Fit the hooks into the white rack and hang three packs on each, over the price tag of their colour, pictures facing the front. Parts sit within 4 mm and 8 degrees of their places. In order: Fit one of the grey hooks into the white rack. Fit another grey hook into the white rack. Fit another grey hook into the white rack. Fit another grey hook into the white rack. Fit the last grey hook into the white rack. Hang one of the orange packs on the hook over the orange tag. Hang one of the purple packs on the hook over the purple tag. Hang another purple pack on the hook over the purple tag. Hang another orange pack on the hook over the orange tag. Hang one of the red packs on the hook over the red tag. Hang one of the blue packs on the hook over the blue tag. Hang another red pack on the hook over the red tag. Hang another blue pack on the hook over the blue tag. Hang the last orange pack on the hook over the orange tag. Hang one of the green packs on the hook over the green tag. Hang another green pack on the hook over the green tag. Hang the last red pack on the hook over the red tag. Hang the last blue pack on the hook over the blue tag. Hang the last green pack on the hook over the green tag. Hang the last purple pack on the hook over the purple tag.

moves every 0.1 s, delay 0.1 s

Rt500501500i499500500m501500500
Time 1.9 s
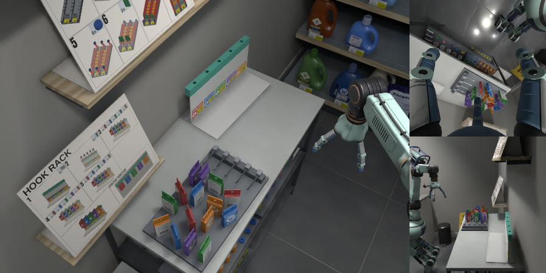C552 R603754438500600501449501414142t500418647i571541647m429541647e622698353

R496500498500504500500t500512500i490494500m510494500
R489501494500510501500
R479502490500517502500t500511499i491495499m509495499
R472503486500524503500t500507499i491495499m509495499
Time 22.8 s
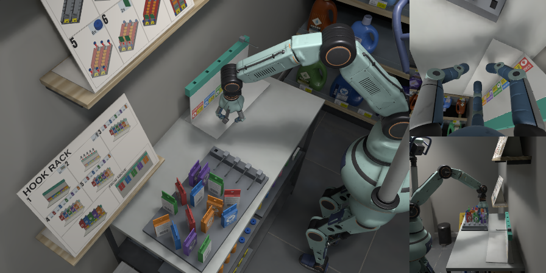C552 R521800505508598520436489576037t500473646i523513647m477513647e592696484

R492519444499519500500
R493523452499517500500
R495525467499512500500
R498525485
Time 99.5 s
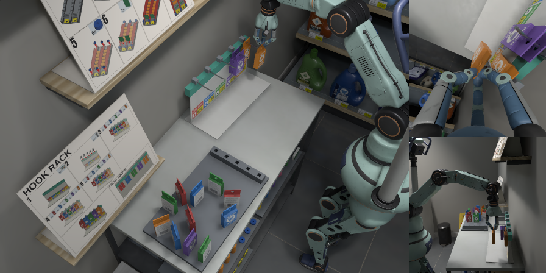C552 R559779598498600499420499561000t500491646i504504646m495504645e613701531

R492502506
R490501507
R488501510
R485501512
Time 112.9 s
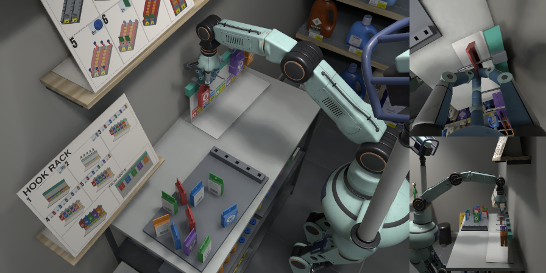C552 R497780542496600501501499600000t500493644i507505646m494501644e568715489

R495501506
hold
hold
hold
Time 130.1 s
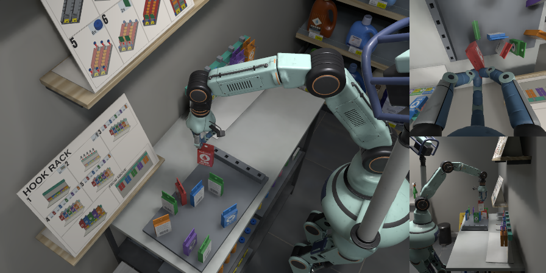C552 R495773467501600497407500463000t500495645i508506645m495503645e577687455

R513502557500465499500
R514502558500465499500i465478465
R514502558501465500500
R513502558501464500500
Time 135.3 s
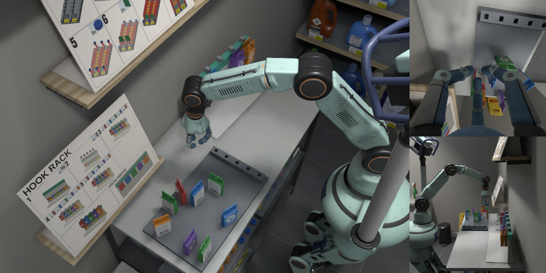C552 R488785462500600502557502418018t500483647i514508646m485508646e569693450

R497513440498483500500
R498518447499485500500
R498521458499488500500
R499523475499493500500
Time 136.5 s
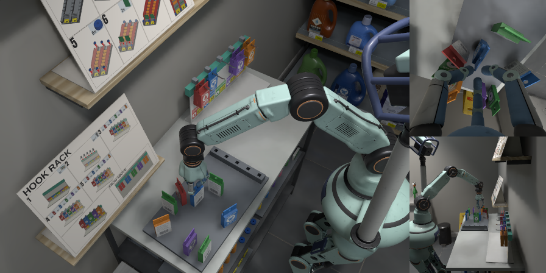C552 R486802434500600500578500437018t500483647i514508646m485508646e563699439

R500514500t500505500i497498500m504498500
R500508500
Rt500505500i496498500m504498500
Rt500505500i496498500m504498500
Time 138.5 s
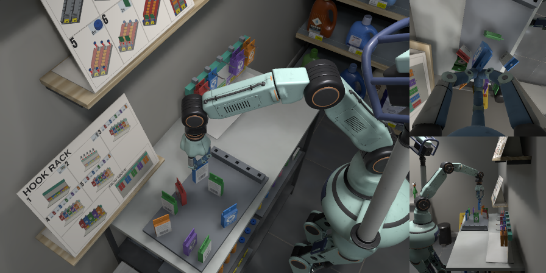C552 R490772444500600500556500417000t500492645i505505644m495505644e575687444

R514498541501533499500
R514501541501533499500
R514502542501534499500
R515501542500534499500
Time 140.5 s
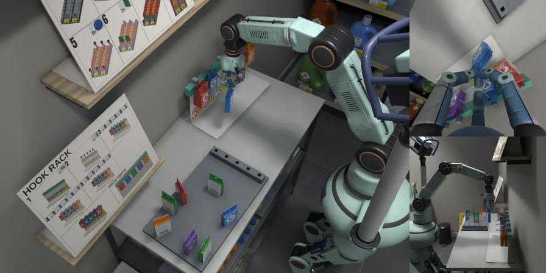C552 R523775535499600497408501539000t500492645i505505644m495505644e586690481

R505505536500526499500
R497507528500516500500
R490508518501507501500
R492505508
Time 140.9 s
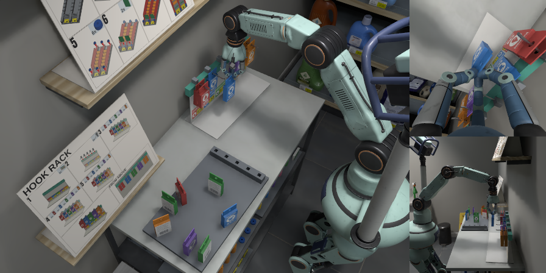C552 R523777548498600496422501562000t500492645i505505644m495505644e583697489

R497502502
hold
hold
R498504501502499500500
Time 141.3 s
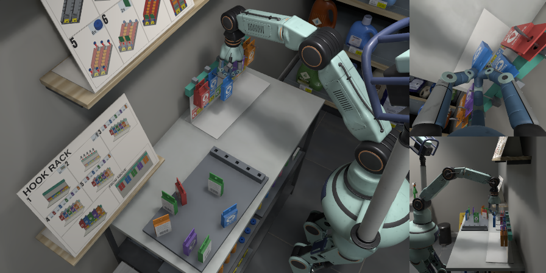C552 R522778548498600497422500562000t500492645i505505644m495505644e583698489

R496507503503498499500
R494505505
R493502506
R492501507
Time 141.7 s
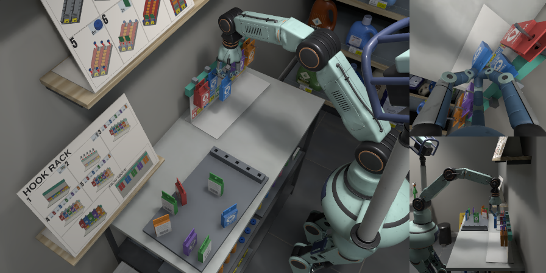C552 R520780550499600500421500561000t500492645i505505644m495505644e581701490

R490502508
R487502510
R484502512
R486501512
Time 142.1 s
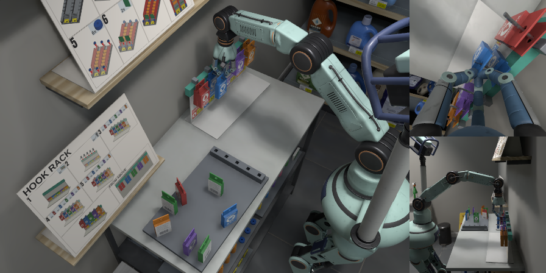C552 R514781555499600500421500561000t500492645i505505644m495505644e577709494

R490501510
R495501506
hold
hold
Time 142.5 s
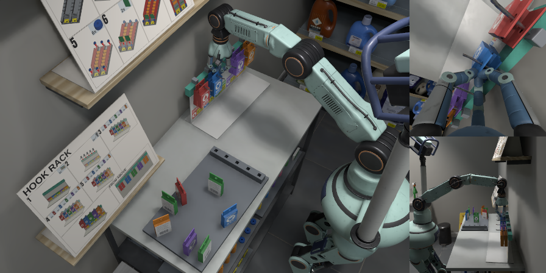C552 R511781557499600500421500561000t500492645i505505644m495505644e574715497

hold
Rt500516490i482488486m519488485
Rt500501500i499500500m501500500
Rt500498500i502501500m498501500
Rt500498500m498501500
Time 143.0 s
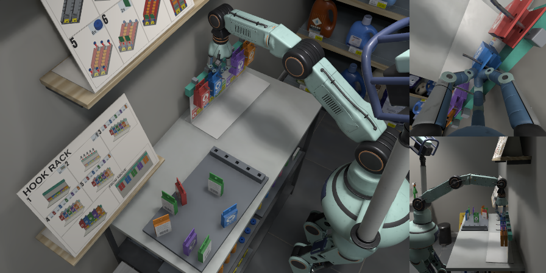C552 R512781557499600500421500561001t500491646i506506645m494506645e574715497

Rt500499499
hold
R500493500
R500481499
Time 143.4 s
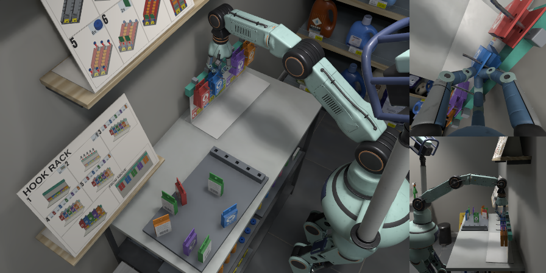C552 R512781557499600500421500561005t500489646i507507644m492507645e574715497

R497477489500503500500t500495500i504502501m496502500
R491482472500509500500i506502502m494502501
R486492455500513500500t500495501i507502502
R483501445500516500500
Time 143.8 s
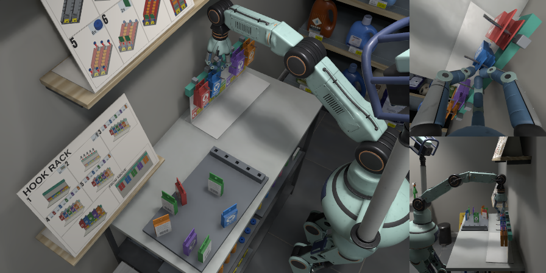C552 R509773549499600500426499568013t500484646i511508645m488508645e575707490

R482506441500518500500m498501501
R482507441500518499500
R482507441499518499500
R482508441499518500500m499500500
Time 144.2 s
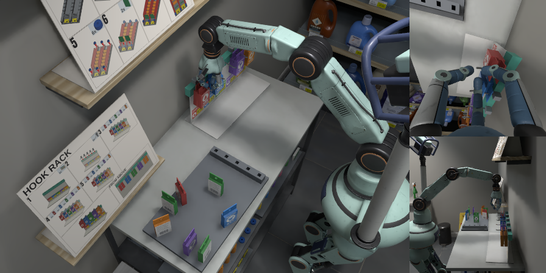C552 R501775524500600501446499584017t500483646i514509646m486509646e573698476

R481508440500519500500
R481507440500519500500
R482507440499518500500
R482507441499518500500
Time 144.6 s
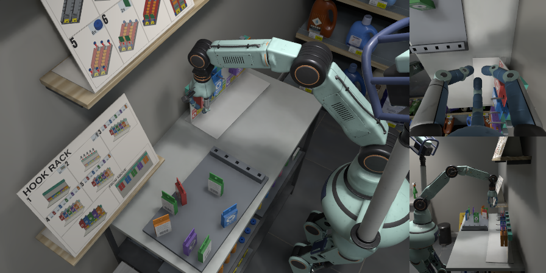C552 R492779498500600501472499596018t500483647i514509646m485509646e571695465

R482508441499518500500
R481508441500518500500
R481508440500518500500
R482508441499518500500
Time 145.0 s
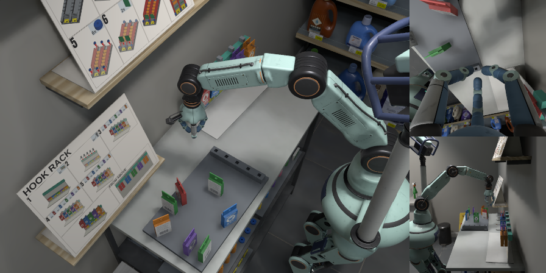C552 R484782472500600501499499600018t500483647i514509646m485509646e566697454

R482508441499518501500
R482508441500519501500
R482507441500518500500
R482508440499518500500
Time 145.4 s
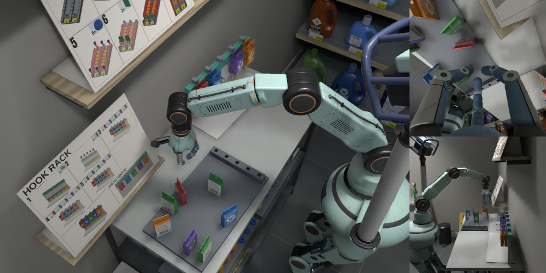C552 R476785446500600501527499596018t500483647i514509646m485509646e559703443

R481508440499518500500
R481508441499518500500
R483511445500517500500
R485517451500515501500
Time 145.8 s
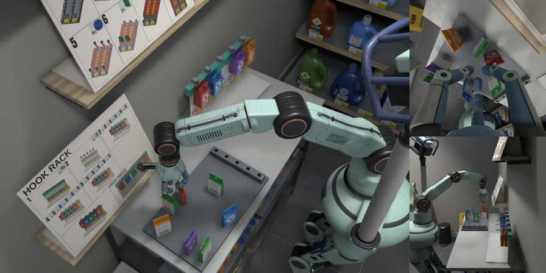C552 R467789420501600500552500586018t500483647i514509646m485509646e552717430

R489521466499511501500
R495523485
R499518497
R500509500500500500500
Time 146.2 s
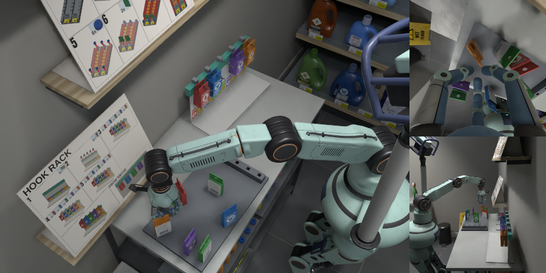C552 R464798408500600500562500578018t500483647i514509646m485509646e548726425

hold
R500500500
hold
hold
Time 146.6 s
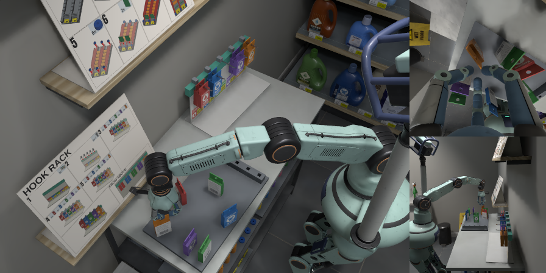C552 R464799408500600500562500578018t500483647i514509646m485509646e548726425

hold
R500503500500496500500
R500507501500492500500
R500510501500491500500
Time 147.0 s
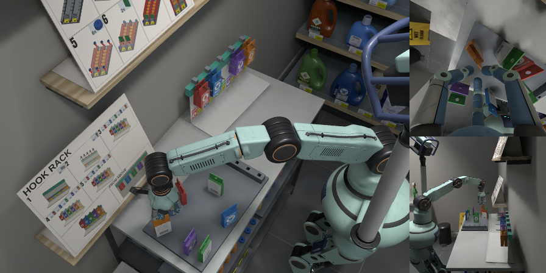C552 R464800408500600500559500581018t500483647i514509646m485509646e548726425

R500511500500492500500
R499512500
R500512500t500505500i497498500m504498500
R500507500
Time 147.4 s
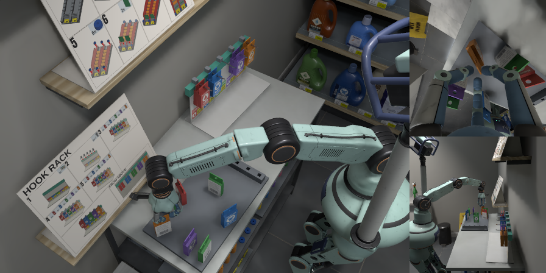C552 R464805408500600500552500586018t500483646i514509646m485509646e548728425

R500502500t500505500i497498500m504498500
Rt500505500i496498500m504498500
Rt500505500i497498500m504498500
Rt500505500i496498500m504497500
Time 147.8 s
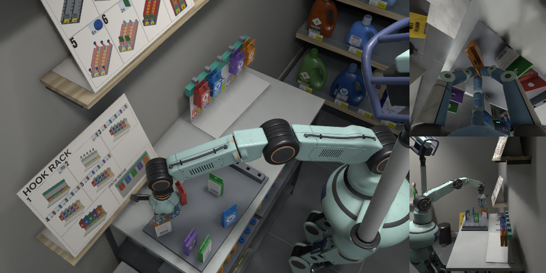C552 R464806408500600500552500586007t500490647i511506646m489506647e548728425

Rt500501500i500499500m501499500
Rt500512493i484491490m516491490
Rt500523484i470483475m529485476
Rt500530475i463478461m536481463
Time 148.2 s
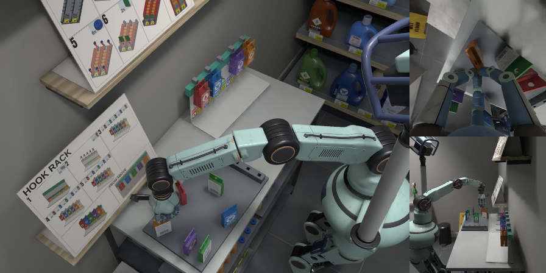C552 R464806408500600500552500586000t500494646i508506646m494503645e548728425

R500498500i465478463m534481464
R500487500t500529477i465478464m534481465
R500473500t500528478i465478465
R500458500
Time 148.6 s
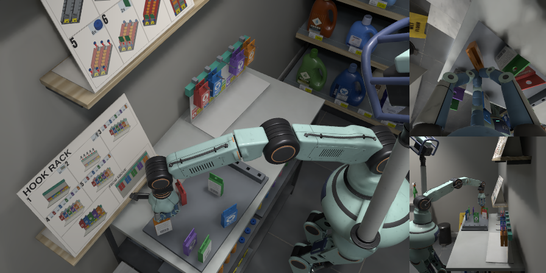C552 R464801408500600500552500586000t500495644i507506645m494502644e548726425

R501447501500499500500
R504441508500494500500
R509445518500489500500
R517462533500479500500
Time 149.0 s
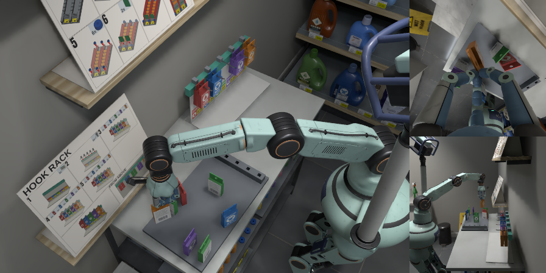C552 R465777412499600500544500590000t500495644i507506645m494502644e551718427

R525480547500470500500
R529492555500466500500
R530498556500465500500
R529501554500465500500
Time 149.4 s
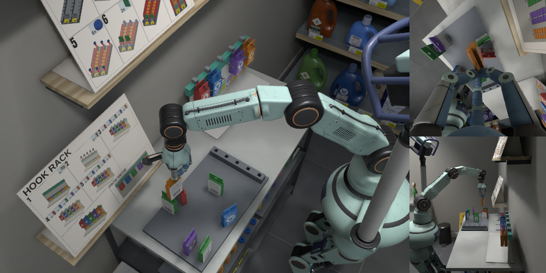C552 R477772434499600500497500600000t500495644i507506645m494502644e564698439

R528501554500465501500
R528501555500464501500
R529500555500464500500
R529500555500464500500
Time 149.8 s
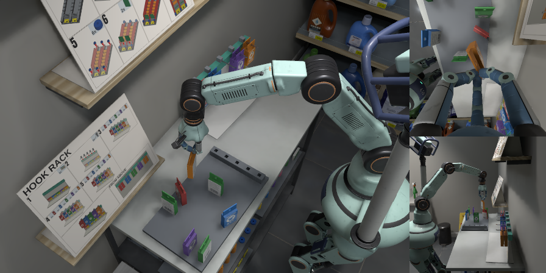C552 R490772458498600498447500584000t500495644i507506645m494502644e575688450

R529501555500464500500
R528501554500465500500
R527501554500465500500
R528501555500464500500
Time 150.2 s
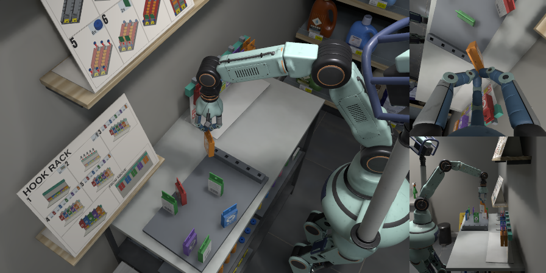C552 R503773481499600497411500545000t500495644i507506645m494502644e583683458

R529501555500464500500
R528501554501464499500
R528501555501464499500
R528501555500464500500
